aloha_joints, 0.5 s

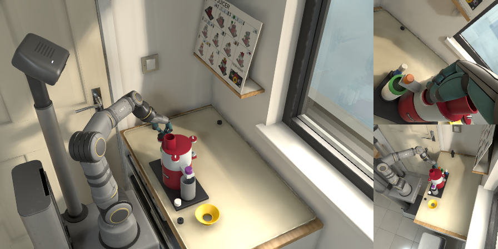R joints -3 -13 46 114 -27 59 73, 341 239 234, 1 0 -100, 98 -22 1, 0, tips 22 41 99, 17 45 103, 3 49 104. Torso joints 496. Base. Camera -70 -818 1177, 35 70 -62, 90 -45 0
[-0.047, -0.233, 0.807, 1.989, -0.469, 1.036, 1.272, 0.00, 0.022, 0.041, 0.099, 0.017, 0.045, 0.103, 0.003, 0.049, 0.104, 0.496, 0.000, 0.000, 0.000]

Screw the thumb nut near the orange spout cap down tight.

[-0.055, -0.245, 0.786, 1.951, -0.439, 1.075, 1.228, 0.50, 0.010, 0.009, 0.104, 0.018, 0.064, 0.106, 0.003, 0.065, 0.105, 0.495, 0.000, 0.000, 0.000]
